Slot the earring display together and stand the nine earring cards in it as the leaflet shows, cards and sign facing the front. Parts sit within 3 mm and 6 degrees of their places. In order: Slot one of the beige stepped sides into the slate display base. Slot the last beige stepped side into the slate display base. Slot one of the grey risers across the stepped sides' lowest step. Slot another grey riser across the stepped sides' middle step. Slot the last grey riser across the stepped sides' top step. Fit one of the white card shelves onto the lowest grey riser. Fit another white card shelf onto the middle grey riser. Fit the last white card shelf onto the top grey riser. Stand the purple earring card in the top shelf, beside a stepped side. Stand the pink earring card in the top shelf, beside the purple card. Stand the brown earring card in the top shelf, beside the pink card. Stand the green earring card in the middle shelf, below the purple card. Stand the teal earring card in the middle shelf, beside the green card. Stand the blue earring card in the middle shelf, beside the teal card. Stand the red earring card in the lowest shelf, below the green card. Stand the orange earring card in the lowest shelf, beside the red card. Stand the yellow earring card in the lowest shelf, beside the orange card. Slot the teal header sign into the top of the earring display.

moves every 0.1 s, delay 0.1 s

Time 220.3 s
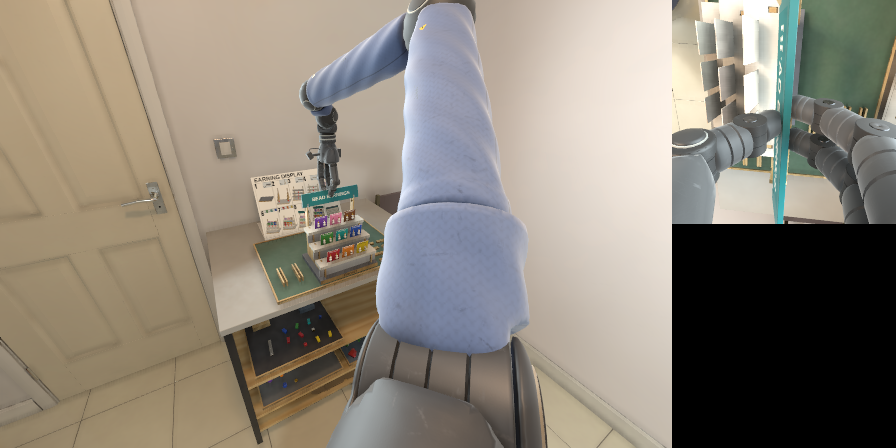C528 R494588483503600492455509589000t500488675i515510677m485511677e546473393 E438528

R501493498
R500493498
hold
hold
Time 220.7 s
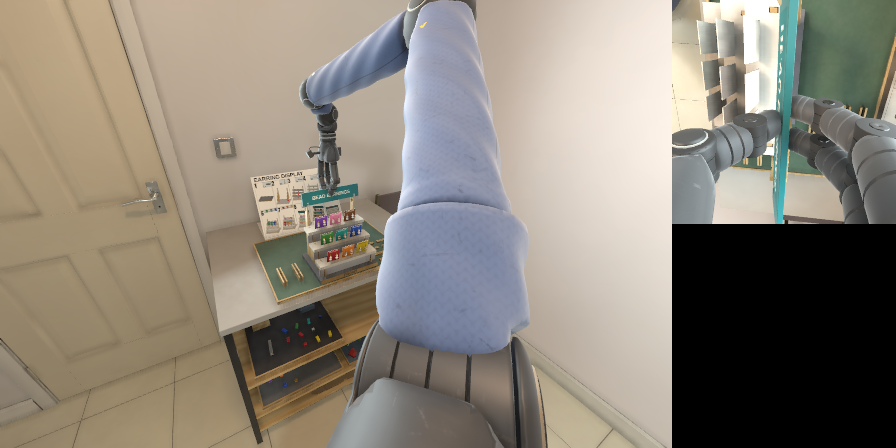C528 R494587483503600492455509589000t500488675i515510677m485511677e545472392 E438528

hold
R499500498
R498502497
R499504497
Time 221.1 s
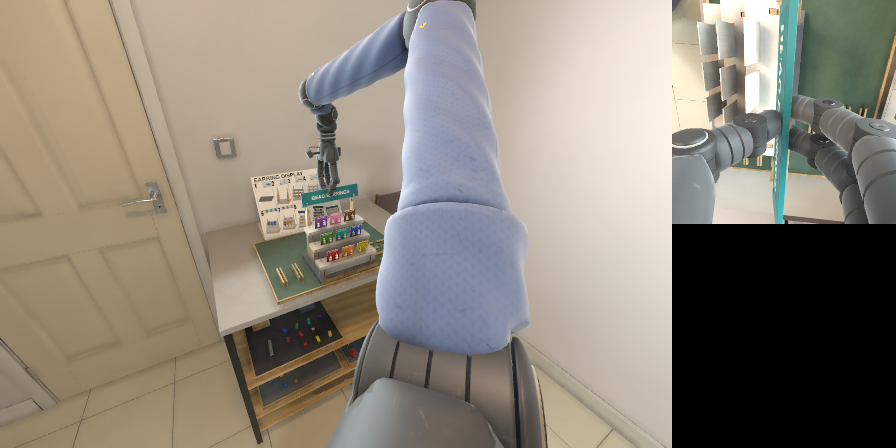C528 R494587483503600492455509589000t500488675i515510677m485511677e545472392 E438528

R500505497
hold
R501503498
hold
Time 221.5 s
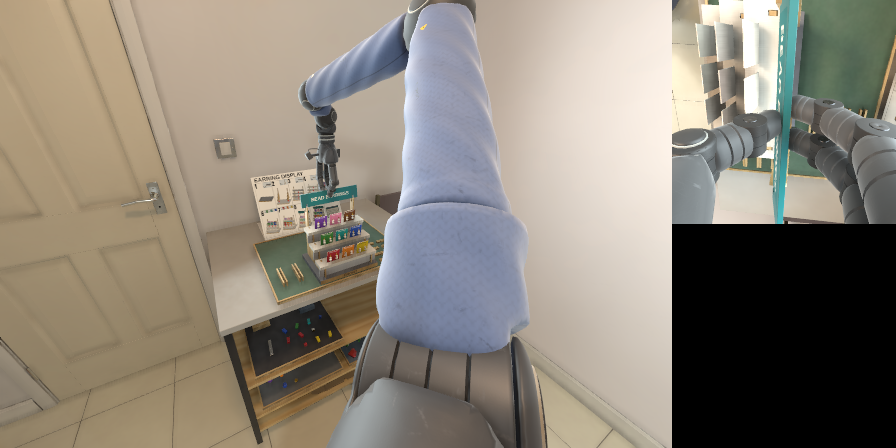C528 R493588483503600492455508589000t500488675i515510677m485511677e546473393 E438528

hold
R501498498
R501494498
R501493498
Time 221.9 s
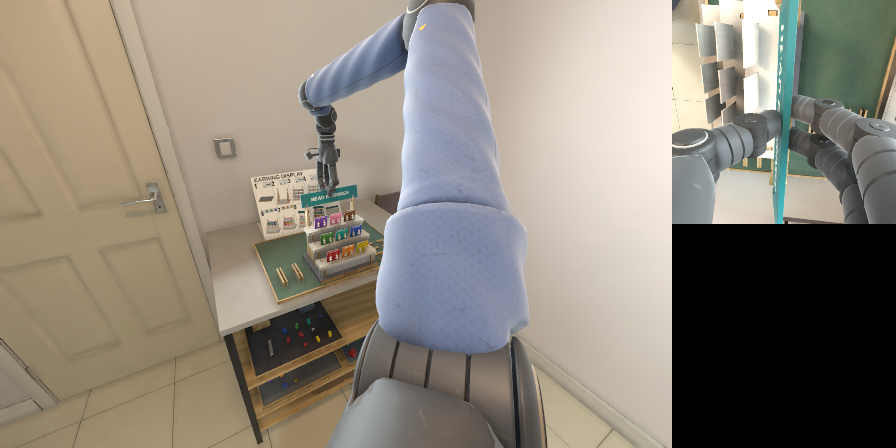C528 R493588483503600492455509589000t500488675i515510677m485511677e545473393 E438528

hold
hold
hold
R501500499
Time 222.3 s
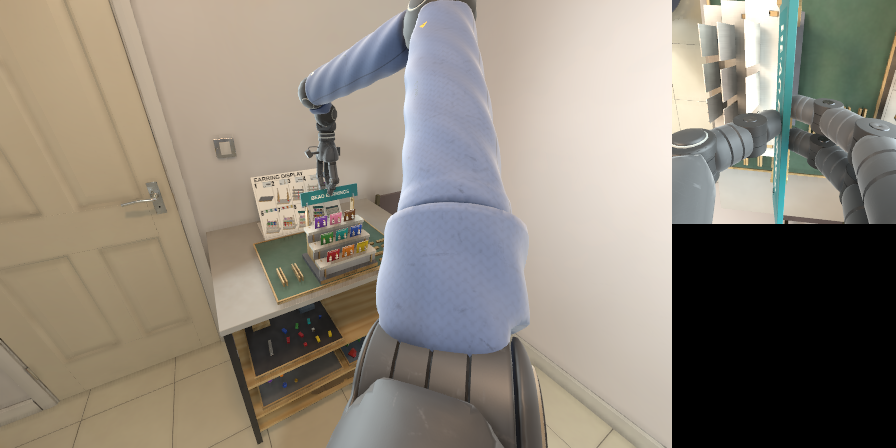C528 R493587483503600492455509589000t500488675i515510677m485511677e545472392 E438528

R502502499
R502504498
R501504498501500500500
hold
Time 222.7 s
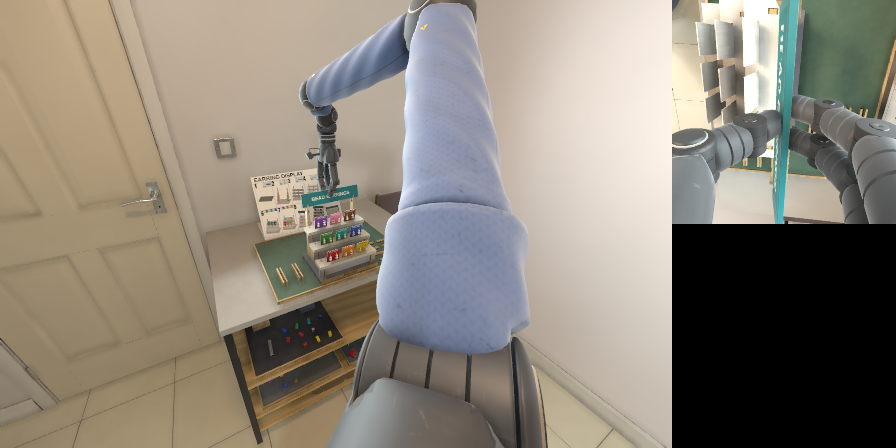C528 R494588483503600492455508589000t500488675i515510677m485511677e546473392 E438528

hold
hold
R501498498
R501494498
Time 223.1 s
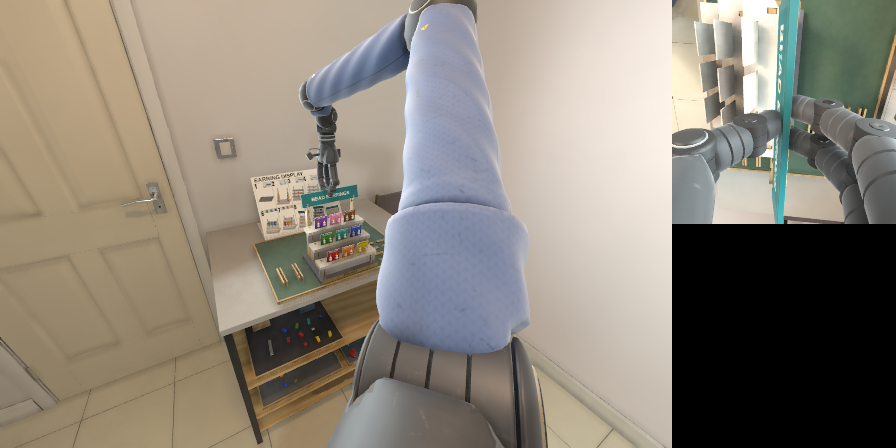C528 R494588483503600493455508589000t500488675i515510677m485511677e546473393 E438528

R501493498
hold
hold
hold
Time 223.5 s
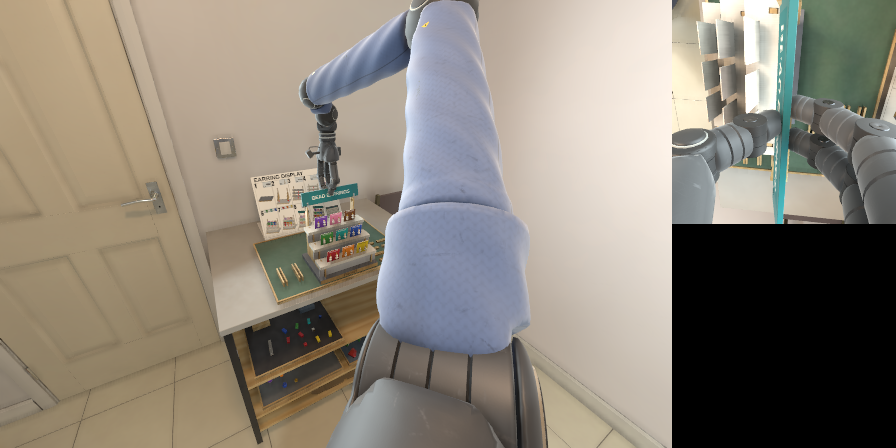C528 R494587483503600493455508589000t500488675i515510677m485511677e546472392 E438528

R498500497
R496502496
R497504496
R499504498e493505505
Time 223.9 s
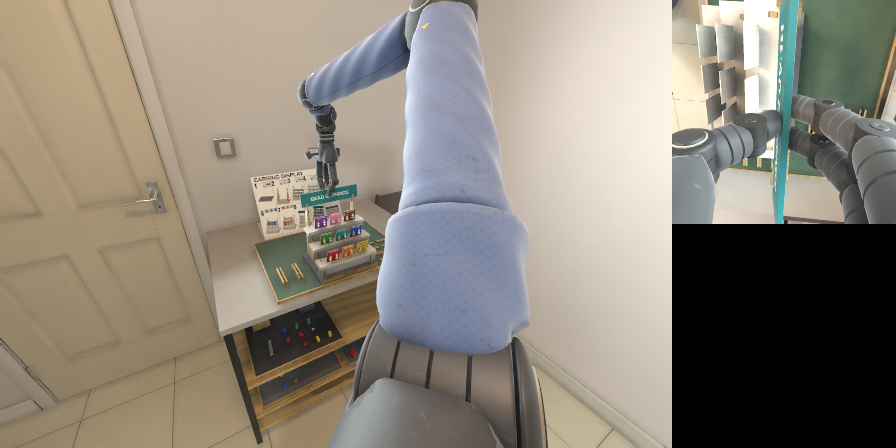C528 R493588482503600493455508589000t500488675i515510677m485511677e546473392 E438528

hold
hold
R501503498
hold
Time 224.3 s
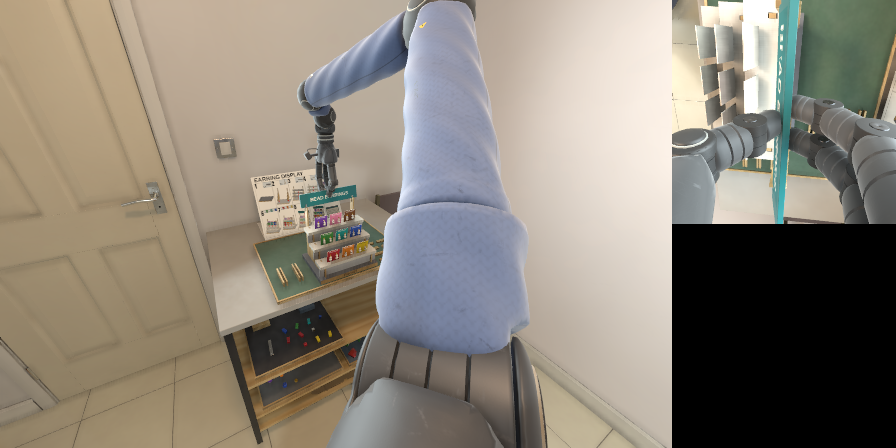C528 R492588482503600493455508589000t500488675i515510677m485511677e545472392 E438528

R502502498
R501498498
R501494498
R501493498
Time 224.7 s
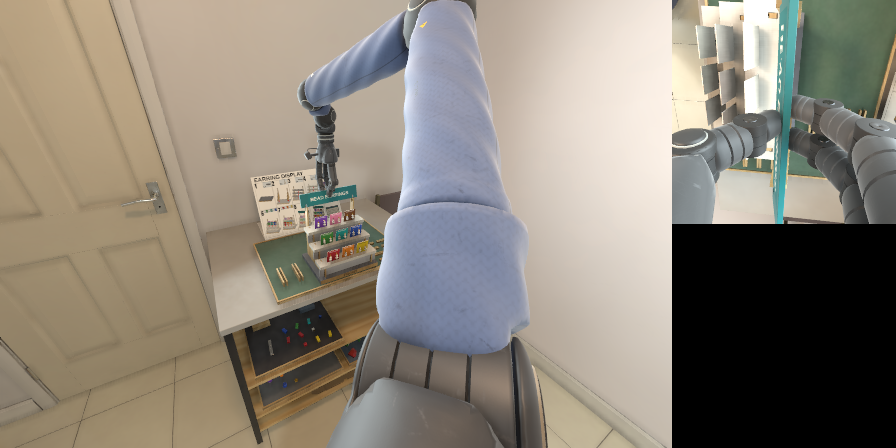C528 R493588482503600493455508589000t500488675i515510677m485511677e545472392 E438528

hold
hold
hold
R501500499
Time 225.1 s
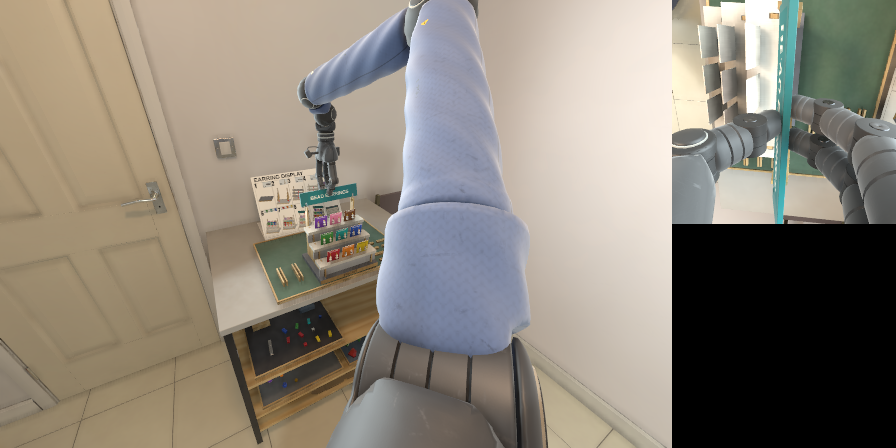C528 R493586482503600493455508589000t500488675i515510677m485511677e546472391 E438528

R501502500500500499500
hold
hold
hold
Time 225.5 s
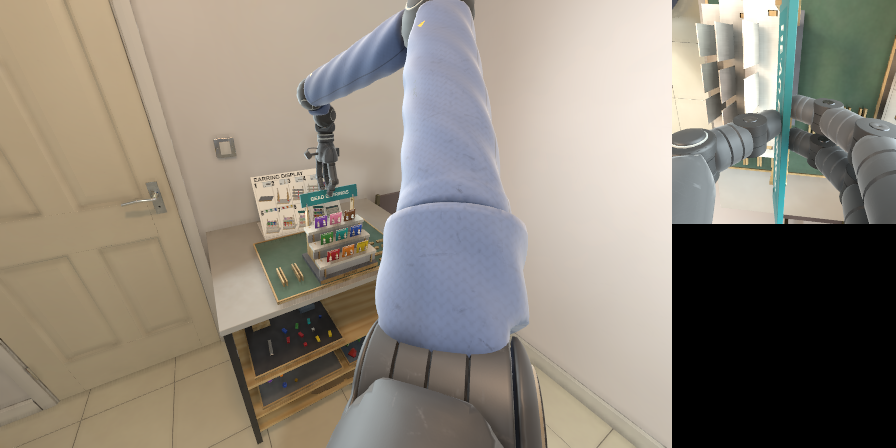C528 R493587482504600492455509589000t500488675i515510677m485511677e545472392 E438528

hold
R501499498
R501500498
R500501498
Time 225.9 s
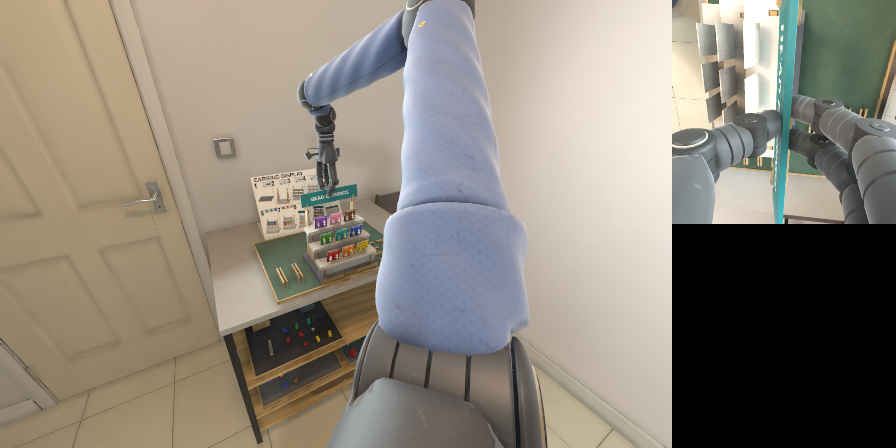C528 R493588482504600493455509589000t500488675i515510677m485511677e545472392 E438528

R500501498
R501501498
hold
hold
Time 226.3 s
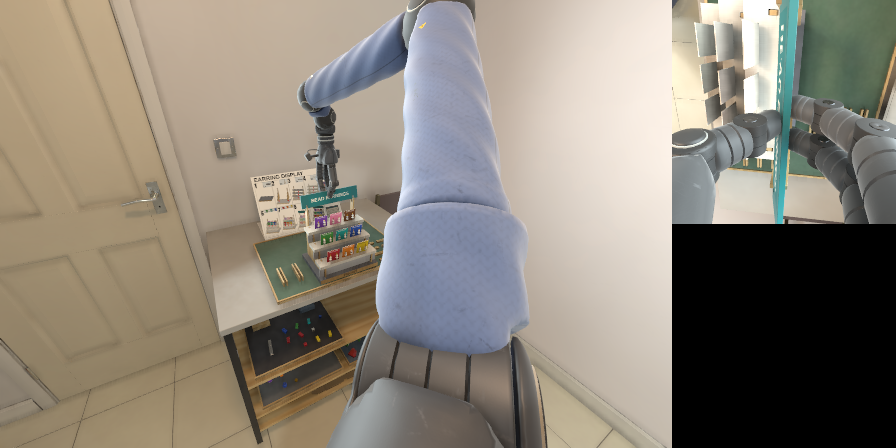C528 R493589482504600492455509589000t500488675i515510677m485511677e545473392 E438528

hold
R500500499
R500502499
R500503498
R500502498
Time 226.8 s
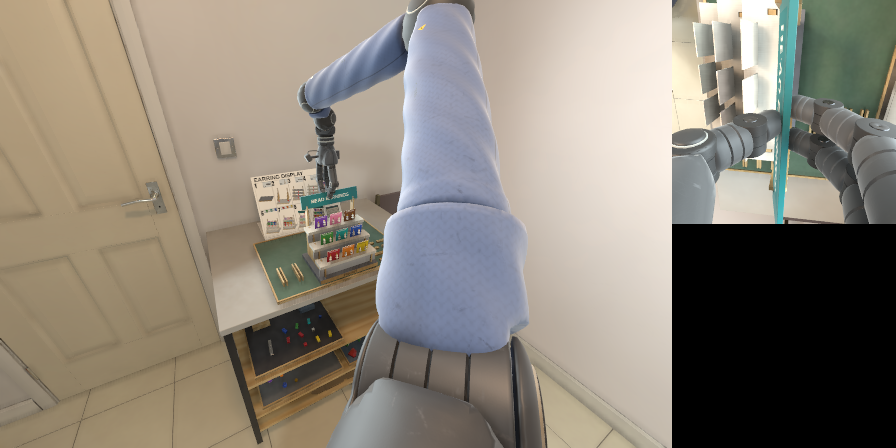C528 R493590482504600492455509589000t500488675i515510677m485511677e545473393 E438528

R500500499502500501500
R500499499503500502500
R502499498505500503500
R503500496506500503500
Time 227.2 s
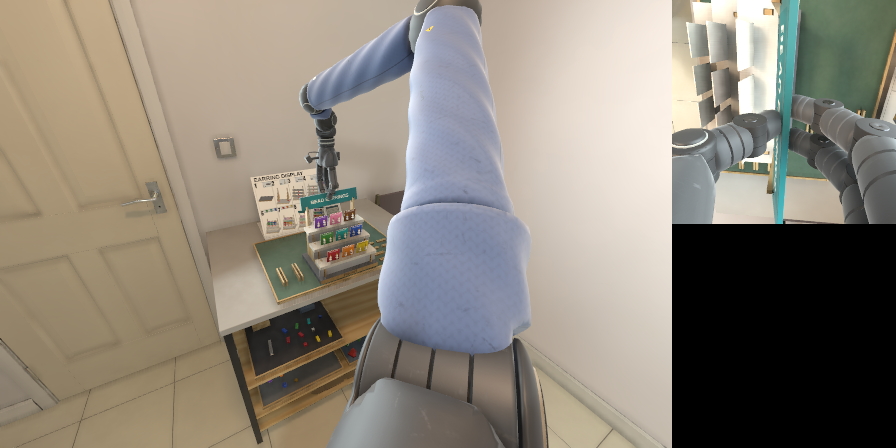C528 R493591482502600495455505589000t500488675i515510677m485511677e549474392 E438528

R502500496505500503500
R500500497504500502500
R499500497
hold
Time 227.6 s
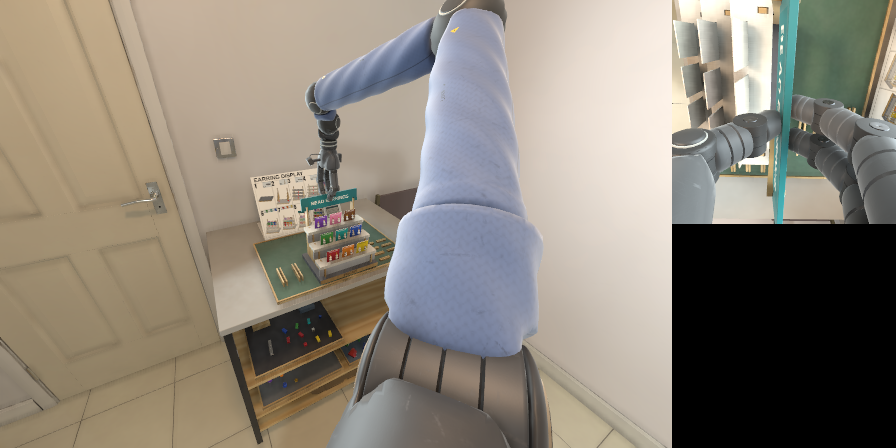C528 R493592482499600502455497589000t500488675i515510677m485511677e558475391 E438528

hold
hold
R502500498501500501500
R502502498503500501500
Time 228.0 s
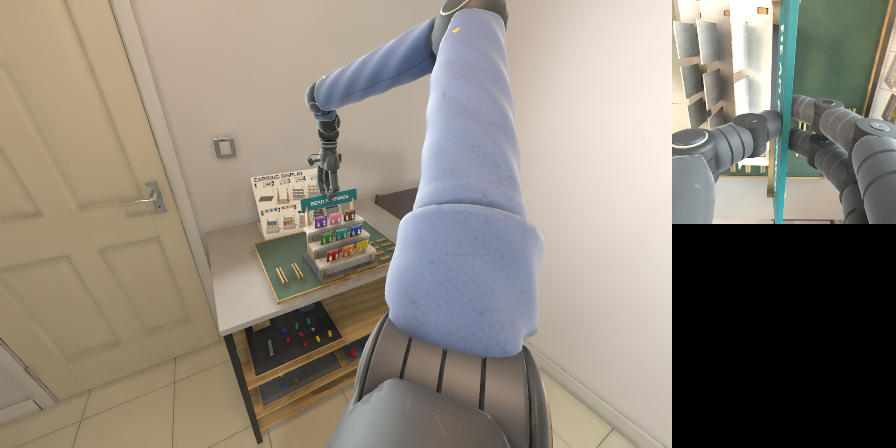C528 R493592482499600503455497589000t500488675i515510677m485511677e559476391 E438528

R503505497505500502500
R502505496506500503500
R500504497505500503500
R500502498503500502500
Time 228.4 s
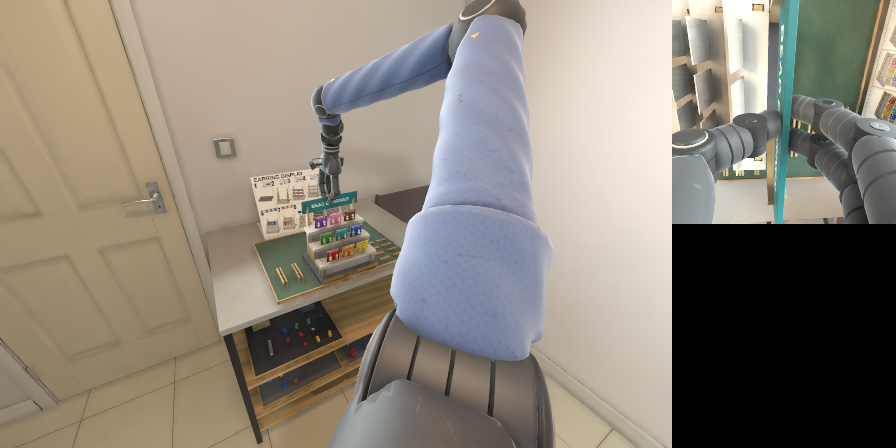C528 R493595481495599510455489589000t500488675i515510677m485511677e566478390 E438528

R500501499
hold
hold
Rt500519490i500484493m500485493
Rt500507497i500494498m500495498
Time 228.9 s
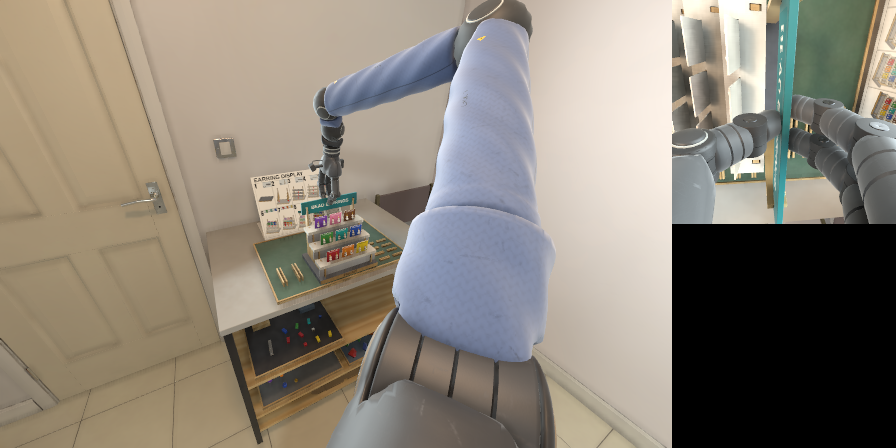C528 R493596481494599511455487588000t500488675i515510677m485511677e569479390 E438528

Rt500499500i500501500m500501500
Rt500498500i500502500m500502500
Rt500497500i500503500m500503500
Rt500497500i500503500m500503500
R500498498i500503500
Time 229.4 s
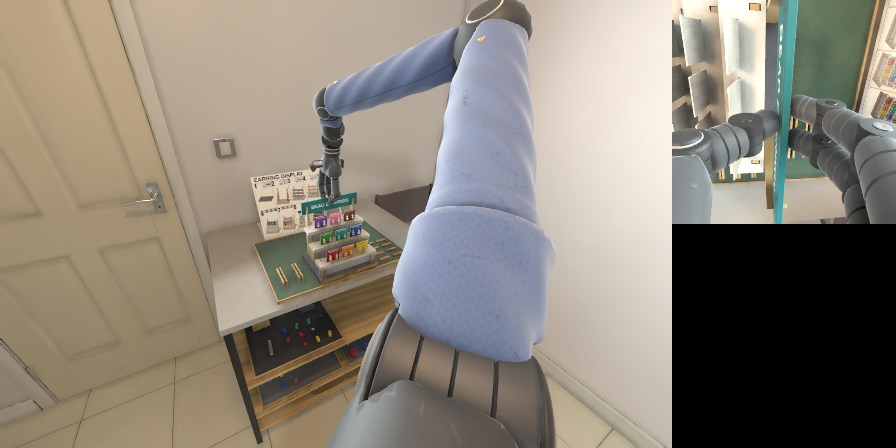C528 R493596482494599511455487588006t500484676i515513678m485513677e569480390 E438528

hold
Ri500503500m500502500
Rt500499500
Rm500502500
Rt500498501m500502501
hold
R500497498i500501500
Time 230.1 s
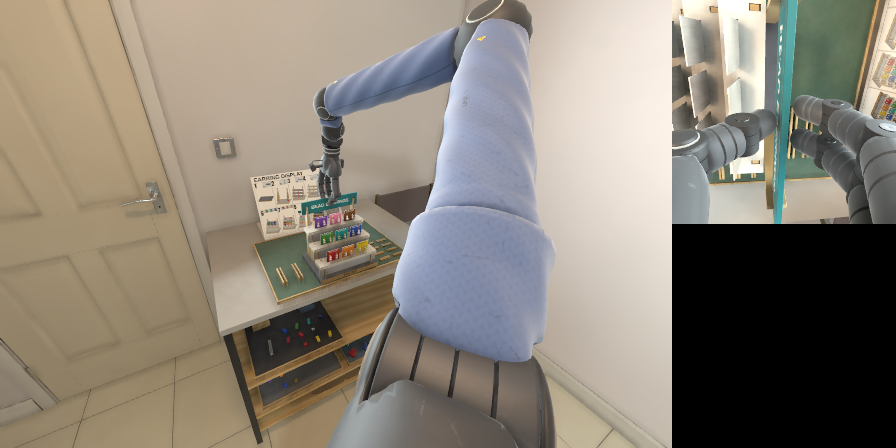C528 R493596481494599511455487588013t500482676i515517678m485517678e569479390 E438528

R501491498
R502485497t500496500i500504500m500504500
R502482496t500488500i500512500m500512500
R501483495t500480500i500520500m500520500
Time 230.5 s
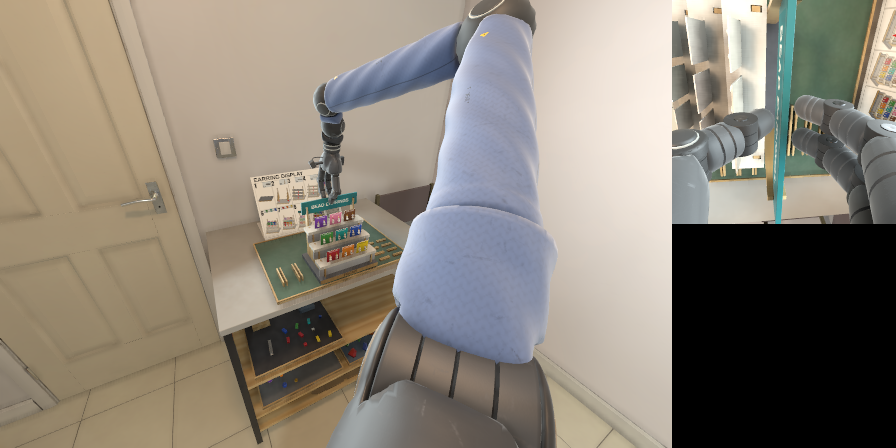C528 R494592481494599511455487588018t500479677i515519678m485519678e570478389 E438528

R502487490501496500500t500481500i500520500m500519500e500493495
R503490483502491499500m500513500
R504489474502488499500
R505490468502488499500i500502500
